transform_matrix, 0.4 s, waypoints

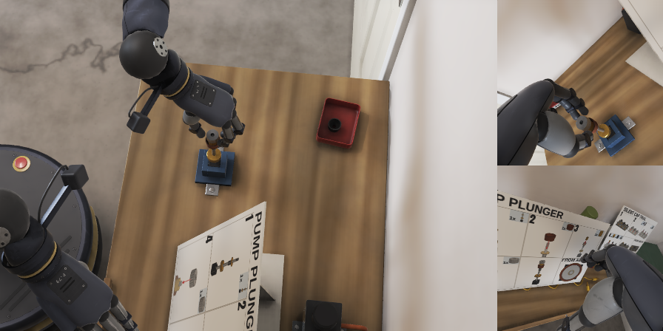R 622 -8 312, 0 0 -100, 100 0 0, 96, tips 15 -12 123, 21 106 124, 4 106 125, -13 107 122, -28 104 102. L 511 342 146, 0 0 -100, -90 -44 0, 24, tips 15 -27 124, 24 -66 125, 6 -67 125, -10 -40 65, -21 -39 59. Base. Camera 927 -73 1360, -25 31 -92, 77 64 1
right matrix: 0.000 1.000 0.000 0.622 1.000 0.000 -0.001 -0.008 -0.001 0.000 -1.000 0.312; gripper: 0.096; thumb: 0.015 -0.012 0.123; index: 0.021 0.106 0.124; middle: 0.004 0.106 0.125; ring: -0.013 0.107 0.122; little: -0.028 0.104 0.102
left matrix: 0.443 -0.897 -0.002 0.511 -0.897 -0.443 -0.004 0.342 0.003 0.003 -1.000 0.146; gripper: 0.024; thumb: 0.015 -0.027 0.124; index: 0.024 -0.066 0.125; middle: 0.006 -0.067 0.125; ring: -0.010 -0.040 0.065; little: -0.021 -0.039 0.059
base: 0.000 0.000 0.000

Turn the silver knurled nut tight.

right matrix: 0.000 1.000 0.000 0.622 1.000 0.000 0.000 -0.008 0.000 0.000 -1.000 0.311
left matrix: 0.910 -0.415 -0.005 0.512 -0.415 -0.910 0.002 0.341 -0.005 0.000 -1.000 0.146; gripper: 0.013; thumb: 0.015 -0.033 0.124; index: 0.024 -0.060 0.126; middle: 0.007 -0.060 0.125; ring: -0.010 -0.040 0.066; little: -0.021 -0.039 0.060
